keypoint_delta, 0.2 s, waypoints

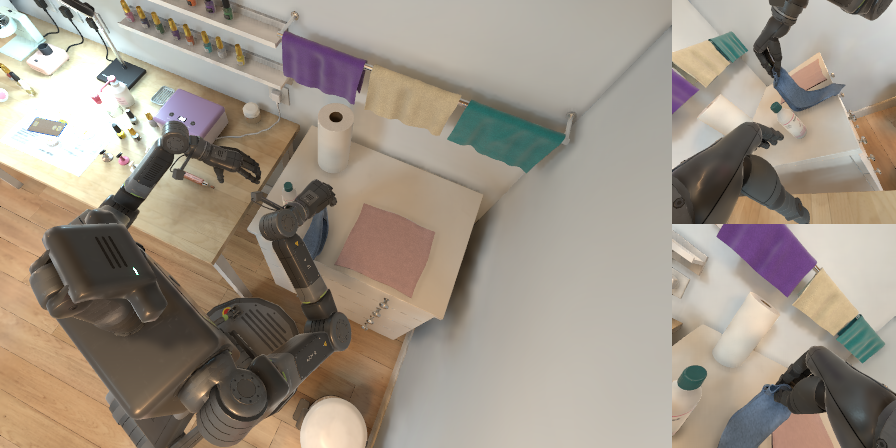R 0 908 491, 26 90 34, 57 -43 70, 0, tips 15 41 125, 20 54 126, 3 53 125, -12 47 122, -28 49 109. L -255 966 577, 18 98 -1, -98 18 6, 96, tips 15 12 123, 21 -106 124, 4 -106 125, -13 -107 122, -28 -104 102. Base. Camera 1397, 4 91 41, 100 -5 0

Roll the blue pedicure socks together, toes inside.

R517516518491506485498505492t504533484i500479491m501491496r500501500l500501500 L500500500 B500500500
